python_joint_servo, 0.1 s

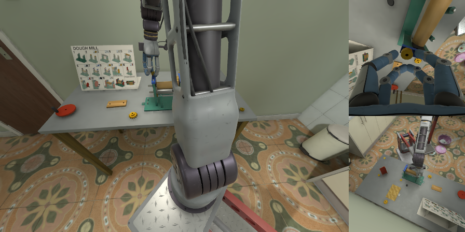R joints 34 17 101 11 64 165, 752 -248 193, 7 16 -99, -91 40 0, 34, tips 18 -25 146, 18 25 146, -18 5 145, -18 -5 145. Torso joints 308. Base. Head -51 47. Camera 291 128 480, 43 -53 -73, -78 -62 0
arm.servo_j([0.597, 0.296, 1.767, 0.189, 1.119, 2.875])
arm.gripper.move(0.034)
arm.move_thumb(0.018, -0.025, 0.146)
arm.move_index(0.018, 0.025, 0.146)
arm.move_middle(-0.018, 0.005, 0.145)
arm.move_ring(-0.018, -0.005, 0.145)
torso.move(0.308)
base.move(0.000, 0.000, 0.000)
head.move(-0.898, 0.817)

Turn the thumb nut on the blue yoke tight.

arm.servo_j([0.585, 0.322, 1.727, 0.139, 1.210, 2.376])
arm.move_thumb(0.018, -0.026, 0.145)
arm.move_index(0.018, 0.024, 0.146)
arm.move_middle(-0.018, -0.030, 0.121)
arm.move_ring(-0.018, 0.028, 0.122)
head.move(-0.895, 0.817)
